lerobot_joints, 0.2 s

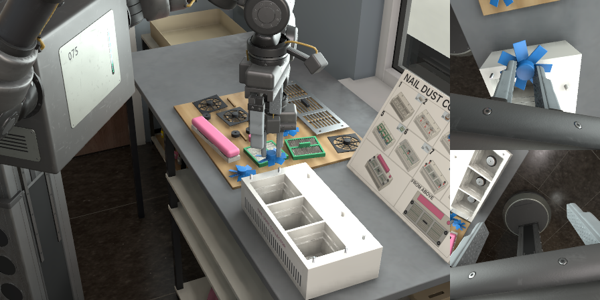R joints 148 -1 -146 96 -28 53 -173, 518 -99 434, 0 0 -100, 0 -100 0, 110. L joints 98 37 -114 120 -70 -4 99, 441 255 144, 0 1 -100, 95 30 0, 25. Torso joints 764. Base. Camera 752 -1014 988, -27 80 -54, 95 31 -1
{"right_j1.pos": 148.4, "right_j2.pos": -0.7, "right_j3.pos": -145.9, "right_j4.pos": 96.5, "right_j5.pos": -28.2, "right_j6.pos": 52.9, "right_j7.pos": -172.8, "right_grip.pos": 100, "left_j1.pos": 97.9, "left_j2.pos": 37.2, "left_j3.pos": -114.2, "left_j4.pos": 120.3, "left_j5.pos": -70.4, "left_j6.pos": -4.2, "left_j7.pos": 98.8, "left_grip.pos": 22, "t1.pos": 764.3, "forward.pos": 0.0, "left.pos": 0.0, "turn_left.pos": 0.0}

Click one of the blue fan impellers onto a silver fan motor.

{"right_j1.pos": 148.5, "right_j2.pos": -0.7, "right_j3.pos": -145.9, "right_j4.pos": 96.5, "right_j5.pos": -28.2, "right_j6.pos": 52.9, "right_j7.pos": -172.8, "right_grip.pos": 100, "left_j1.pos": 96.0, "left_j2.pos": 28.2, "left_j3.pos": -112.2, "left_j4.pos": 113.5, "left_j5.pos": -70.5, "left_j6.pos": -2.7, "left_j7.pos": 99.5, "left_grip.pos": 0, "t1.pos": 764.4, "forward.pos": 0.1, "left.pos": 0.0, "turn_left.pos": 0.0}
